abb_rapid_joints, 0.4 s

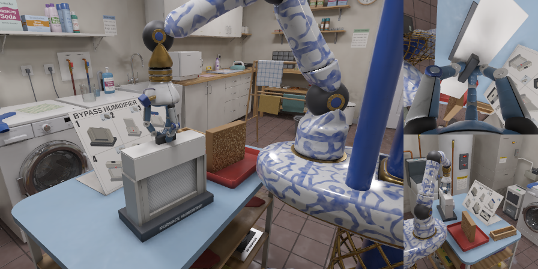R joints -36 24 10 95 -4 61 60, 394 331 1062, -1 1 -100, 98 -20 -1, 8, tips 0 -19 145, 6 7 142, -6 7 141. Torso joints 586. Base. Camera -58 785 1294, 55 -76 -34, -81 -58 -1
MoveAbsJ [-36.3,24.3,10.5,95.2,-4.2,60.9,59.6], vmax, fine, tool0;
g_MoveTo 8.3;
Set_thumb [0.0,-18.8,145.1];
Set_index [5.6,6.8,141.6];
Set_middle [-5.5,6.8,141.4];
Set_torso [586.3];
Set_base [0.0,0.0,0.0];

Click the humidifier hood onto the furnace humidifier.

MoveAbsJ [-36.4,25.6,10.4,95.9,-4.4,59.2,59.7], vmax, fine, tool0;
g_MoveTo 20.0;
Set_thumb [0.0,13.2,124.9];
Set_index [-19.3,-11.3,116.5];
Set_middle [19.5,-11.2,116.2];
